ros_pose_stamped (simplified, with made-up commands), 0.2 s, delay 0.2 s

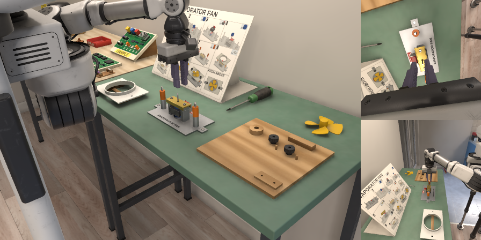R 589 95 119, 0 -1 -100, -100 -6 0, 18. Base. Camera 96 -648 483, 48 73 -48, 82 -57 -6
pose: {position: {x: 0.5890, y: 0.0950, z: 0.1188}, orientation: {x: 0.727, y: -0.686, z: 0.003, w: 0.001}}
gripper: {position: 0.0178}
base: {forward: 0.0000, left: 0.0000, turn_left: 0.000}

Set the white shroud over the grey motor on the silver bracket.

pose: {position: {x: 0.5859, y: 0.1933, z: 0.1050}, orientation: {x: 0.728, y: -0.686, z: 0.001, w: 0.000}}
